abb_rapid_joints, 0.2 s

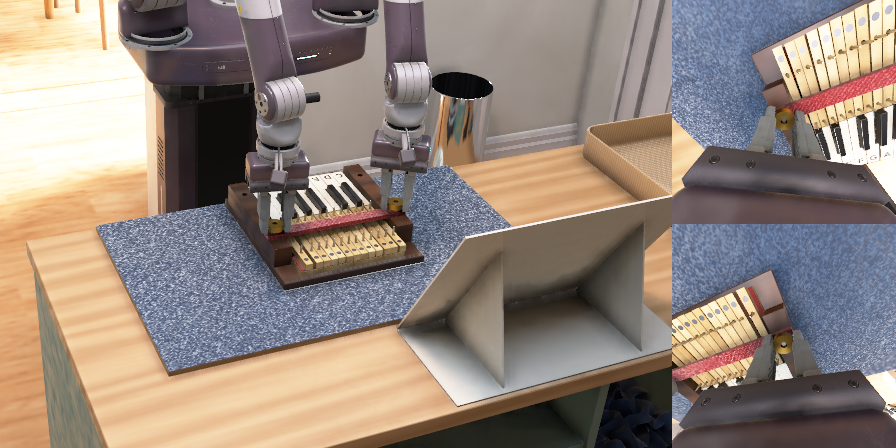R joints -11 34 32 84 0 29 -158, 465 -115 947, 0 0 -100, -20 -98 0, 27. L joints -11 33 36 81 0 30 158, 467 108 946, 0 0 -100, -55 -83 0, 26. Torso joints 807. Base. Camera 1899 -732 1919, -76 39 -53, 42 91 6
T_ROB_R: MoveAbsJ [-10.5,34.4,32.5,84.3,-0.4,28.9,-157.8], vmax, fine, tool0;
T_ROB_R: g_MoveTo 26.5;
T_ROB_L: MoveAbsJ [-11.4,33.1,35.7,81.1,-0.5,30.0,158.2], vmax, fine, tool0;
T_ROB_L: g_MoveTo 25.7;
Set_torso [806.8];
Set_base [0.0,0.0,0.0];

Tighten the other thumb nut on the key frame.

T_ROB_R: g_MoveTo 0.2;
T_ROB_L: MoveAbsJ [-11.3,33.1,35.7,81.1,-0.5,30.1,158.0], vmax, fine, tool0;
T_ROB_L: g_MoveTo 0.2;
Set_base [-0.1,-0.1,0.0];
